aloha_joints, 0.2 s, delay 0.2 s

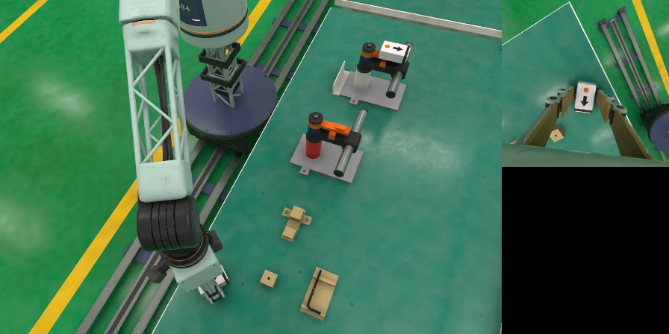R joints -30 74 46 0 61 66, 957 528 28, 0 0 -100, -59 -81 0, 62. Torso joints 189. Camera 1100 797 922, -44 -30 -85, -43 90 -9
[-0.518, 1.284, 0.801, 0.002, 1.059, 1.150, 0.35, 0.189]

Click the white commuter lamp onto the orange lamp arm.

[-0.520, 1.278, 0.813, -0.005, 1.046, 1.156, 0.20, 0.189]
